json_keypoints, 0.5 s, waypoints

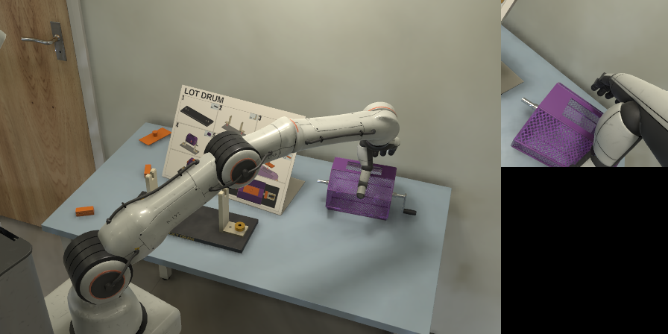R 835 -264 125, 0 0 -100, 95 30 0, 136, tips 21 -43 157, 30 175 157, 5 174 160, -17 176 153, -40 160 137. Base. Camera -487 -734 1116, 68 45 -58, 56 -83 1
{"arm": {"points": [835.5, -263.3, 245.4, 760.9, -287.0, 125.5, 910.0, -240.0, 125.4], "thumb": [21.0, -43.2, 157.4], "index": [29.6, 175.2, 157.3], "middle": [5.5, 174.4, 159.7], "ring": [-17.5, 176.2, 153.3], "little": [-40.1, 159.7, 136.7]}, "base": [0.0, 0.0, 0.000]}

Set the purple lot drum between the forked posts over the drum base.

{"arm": {"points": [834.5, -262.5, 213.4, 760.3, -286.4, 93.3, 909.4, -239.4, 93.5], "thumb": [21.1, -35.9, 163.0], "index": [29.5, 164.6, 167.0], "middle": [5.5, 163.6, 169.0], "ring": [-17.4, 165.6, 163.1], "little": [-39.7, 148.8, 144.8]}}
